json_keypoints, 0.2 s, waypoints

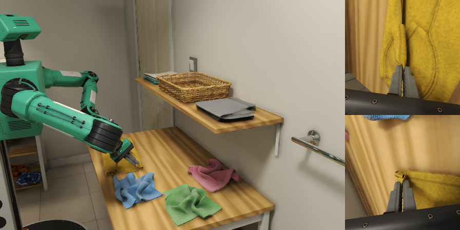R 520 -186 33, 64 -4 -77, -77 4 -64, 4. L 470 128 51, 63 -4 -77, -77 4 -64, 4. Base. Camera 257 -1474 679, 32 90 -30, 94 -34 -2
{"right": {"points": [442.9, -180.9, 124.7, 528.8, -186.0, 40.2, 510.7, -185.1, 25.1]}, "left": {"points": [394.3, 132.2, 143.9, 461.2, 128.4, 43.6, 479.7, 127.5, 58.8]}, "base": [0.0, 0.0, 0.000]}

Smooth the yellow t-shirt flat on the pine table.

{"right": {"points": [440.0, -180.6, 121.6, 524.9, -185.7, 36.3, 509.1, -184.9, 23.0]}, "left": {"points": [384.5, 133.3, 133.6, 452.2, 129.4, 34.0, 469.0, 128.6, 47.8]}, "base": [0.0, -0.2, 0.000]}
